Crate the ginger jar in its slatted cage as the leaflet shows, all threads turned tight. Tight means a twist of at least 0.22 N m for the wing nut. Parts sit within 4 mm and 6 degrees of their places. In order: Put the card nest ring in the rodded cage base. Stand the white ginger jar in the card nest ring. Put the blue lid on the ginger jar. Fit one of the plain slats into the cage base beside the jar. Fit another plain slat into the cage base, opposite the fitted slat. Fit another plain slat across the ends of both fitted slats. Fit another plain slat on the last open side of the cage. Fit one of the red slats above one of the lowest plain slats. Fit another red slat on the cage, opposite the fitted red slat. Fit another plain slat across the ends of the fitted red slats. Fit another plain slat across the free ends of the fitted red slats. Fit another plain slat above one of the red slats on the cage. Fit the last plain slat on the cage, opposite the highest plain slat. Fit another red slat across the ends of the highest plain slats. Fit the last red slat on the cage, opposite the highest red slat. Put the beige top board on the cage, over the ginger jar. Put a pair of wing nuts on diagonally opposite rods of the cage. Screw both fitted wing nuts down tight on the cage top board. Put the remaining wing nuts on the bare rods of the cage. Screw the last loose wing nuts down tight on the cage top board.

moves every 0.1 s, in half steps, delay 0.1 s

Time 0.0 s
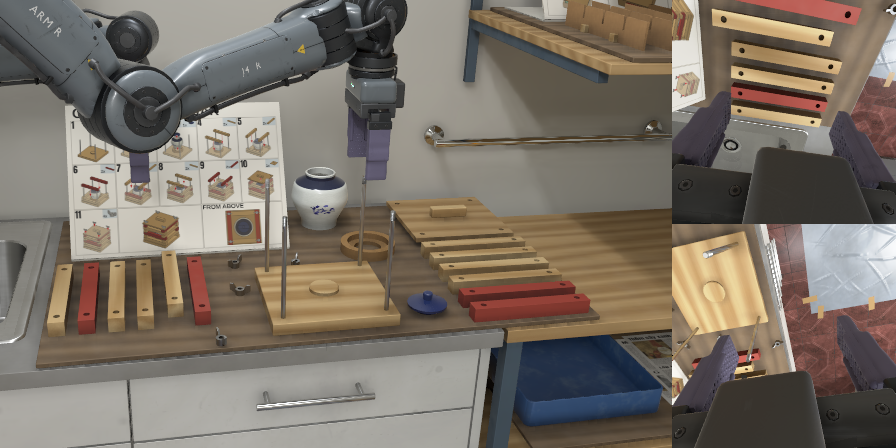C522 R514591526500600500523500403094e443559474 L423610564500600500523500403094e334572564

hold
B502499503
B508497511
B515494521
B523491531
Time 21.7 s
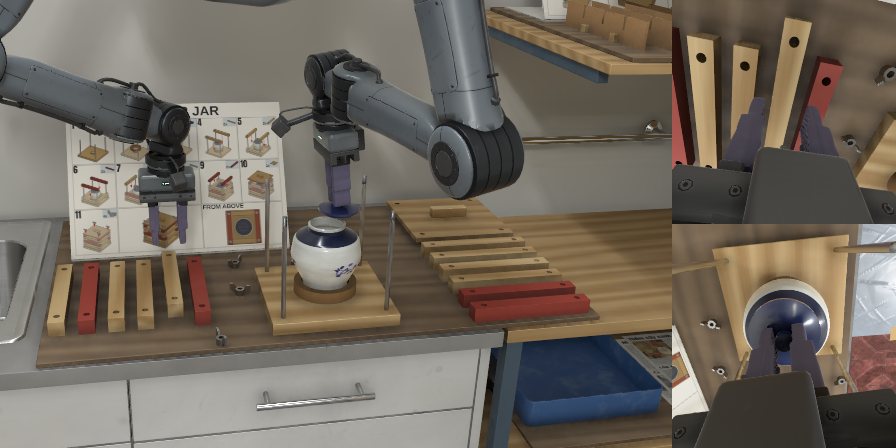C522 R504621568511599503529500404016e546574490 L430649582500600500597500524036e376556520

hold
hold
R500516502
R498530500
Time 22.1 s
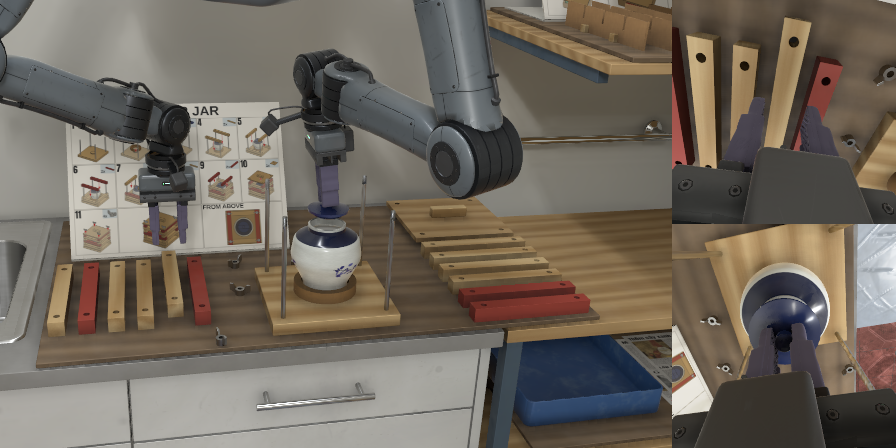C522 R501621567510599502524500403016e546574491 L430649582500600500597500524036e376556520

R498528500
R500520500
R500512500502502500500
hold
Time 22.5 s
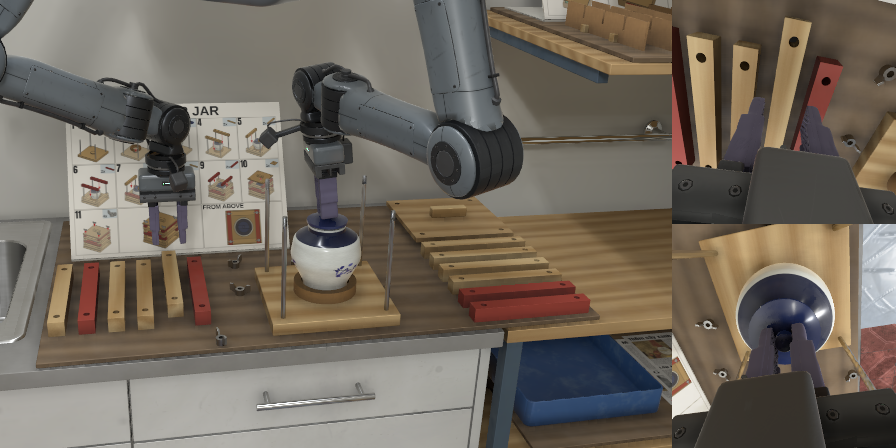C522 R501627567510599502524500403016e546574491 L430649582500600500597500524036e376556520

R500500500500500500500
hold
L500504500
L500522500
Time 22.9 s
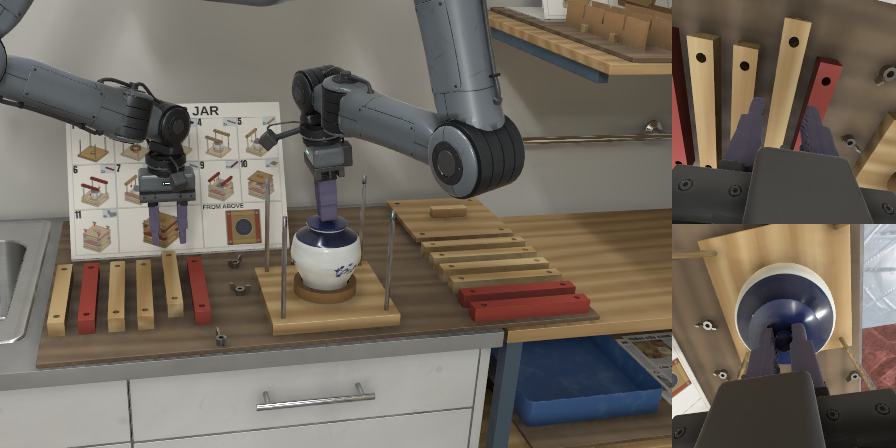C522 R501628567510599502523500403016e546574491 L430649582500600500597500524036e376556520

L500540502
L502550502500498500500
L500550500
L500544500
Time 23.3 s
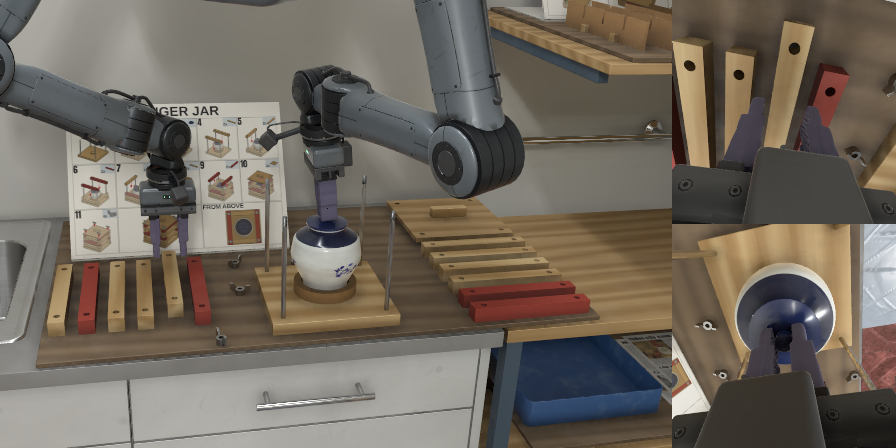C522 R501628567510599502523500403016e546574491 L430656582500600500597500525036e378559522

R500500500500500500512 L500534500500500500464
L500518500
hold
hold
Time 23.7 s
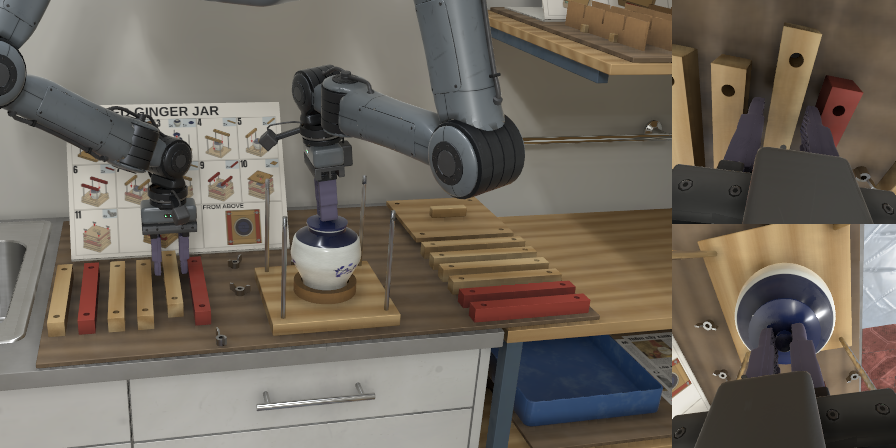C522 R501628567510599502523500403020e546574491 L430664582500600500597500525036e380561524

hold
hold
R500496500 L500496500
R500476500 L500474500
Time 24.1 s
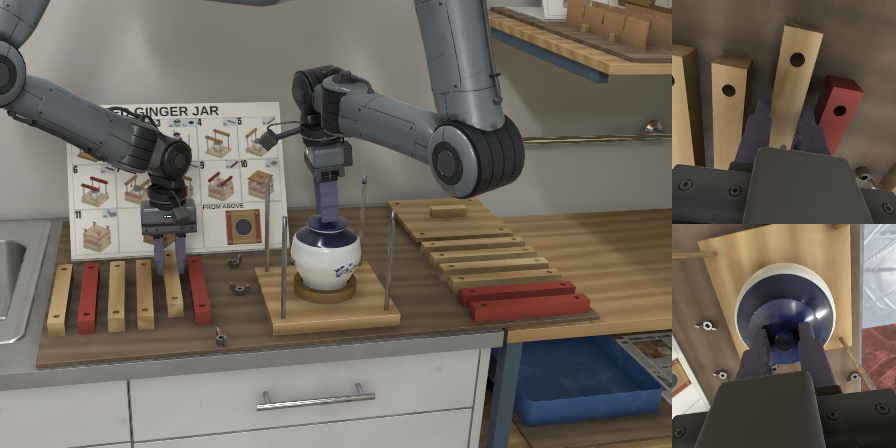C522 R501628567510599502523500403028e546574491 L430664582500600500597500525025e380561523

R506460502 L504450498500504500500
R524474503 L519434489500522500500
R548498504 L535426480500542500500
R578512510 L548428470500556500500
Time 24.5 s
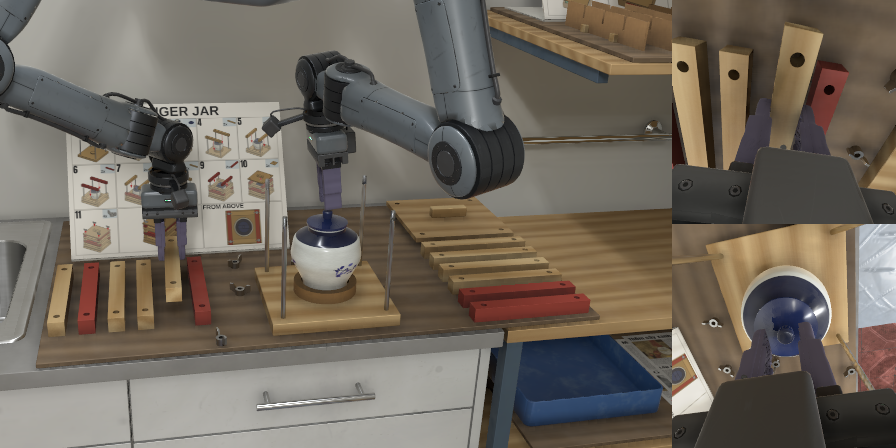C522 R502622568510599503523500403028e546574490 L431656582500600500598500521025e375558523

R597514513 L556434467500562500500
R608516511 L556436465500564500500
R612518508 L554436465500566500500
R612518498 L556438465498566500500
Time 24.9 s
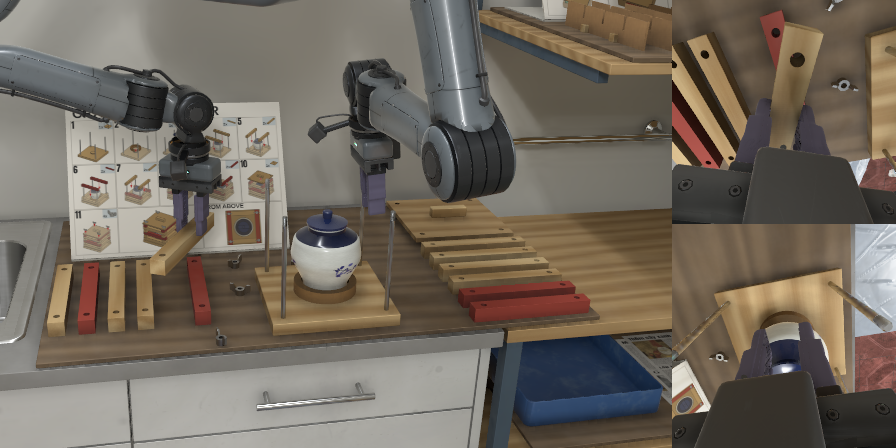C522 R520624570510600502523500403028e541573481 L442640575500600501598500478025e360558548

R613518486 L558438465498566500500
R610518467 L558438463498566500500
R604518457 L558436467500566500500
R598518455 L564438467500564500500
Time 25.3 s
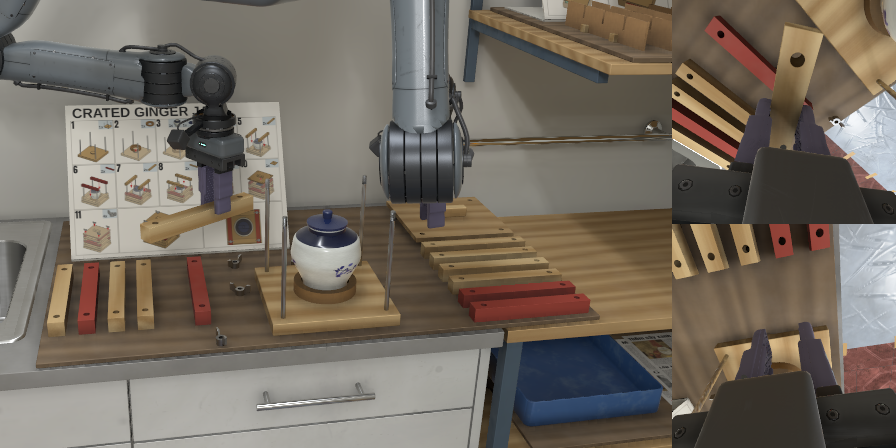C522 R548629566509600502523500403028e526573476 L455625566500600500570500428025e365564563

R594516459 L573442472500560500500
R574512466 L591458482498544500500
R549508476 L608478493500528500500
R527504489 L616490502500514500500
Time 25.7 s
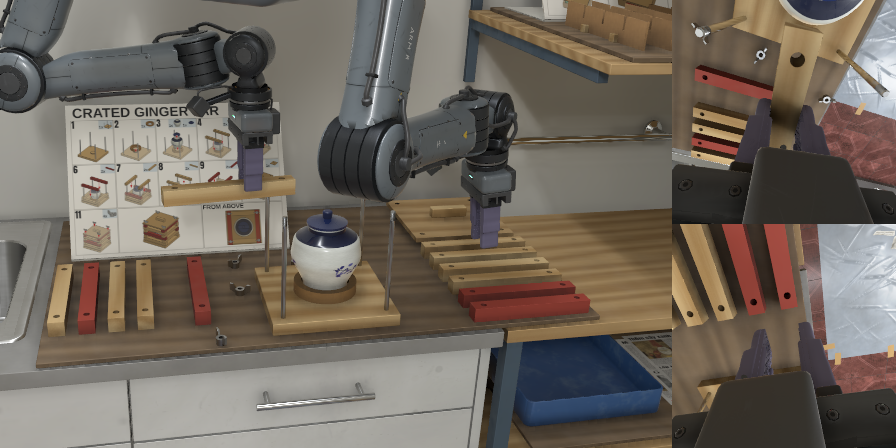C522 R568633557509600502523500403028e511573481 L471613560500600500533500406025e383573560

L616496510500506500500
L612498510500504500500
L604498509500504498500
L582498506
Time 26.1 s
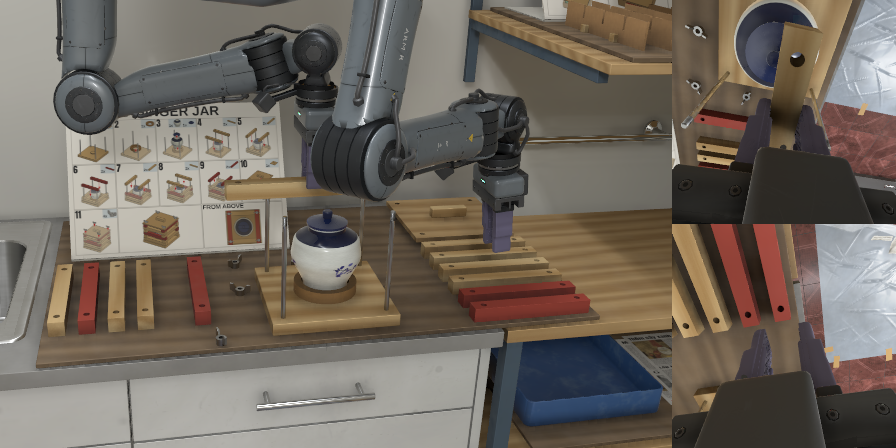C522 R571633556510599502523500403028e510574483 L497611561499600500525500403025e410579559

L556500505500502500500
L528500503
R500500500
hold
